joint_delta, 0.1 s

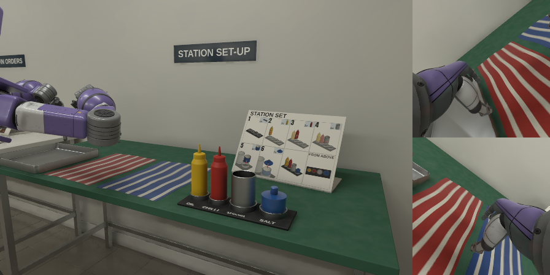R joints 96 64 -56 131 56 -89 62, 481 -214 147, 0 0 -100, 100 -4 0, 46, tips 15 7 124, 15 91 125, 6 44 75, -10 40 66. L joints 125 31 -89 121 58 -90 89, 488 22 147, 0 0 -100, -100 3 0, 44, tips 15 -6 125, 15 -86 125, 6 -43 74, -10 -40 66. Torso joints 374. Base. Camera -380 -1129 402, 87 46 -19, 47 -88 0

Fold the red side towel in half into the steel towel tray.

R463470474441440549480496t500503500i500496500m500500500r500500500 L460484472439447548478498t500498500i500500500m500500500r500500500 B500500500
